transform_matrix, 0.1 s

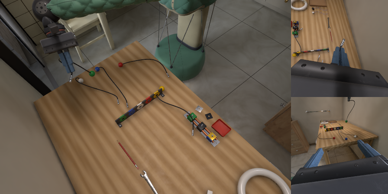R 680 -248 948, 35 92 -15, 93 -32 18, 110. L 1039 350 1131, 29 65 -71, 91 -41 0, 4. Camera 1080 892 1642, -27 -43 -86, -74 66 -10
right matrix: -0.119 0.930 0.348 0.680 0.207 -0.319 0.925 -0.248 0.971 0.182 -0.154 0.948; gripper: 0.110
left matrix: 0.290 0.912 0.292 1.039 0.644 -0.411 0.645 0.350 0.708 0.001 -0.706 1.131; gripper: 0.004

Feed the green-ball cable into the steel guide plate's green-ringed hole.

right matrix: -0.120 0.930 0.348 0.681 0.208 -0.319 0.925 -0.248 0.971 0.183 -0.155 0.948
left matrix: 0.290 0.912 0.291 1.039 0.645 -0.411 0.645 0.350 0.707 0.001 -0.707 1.131; gripper: 0.000
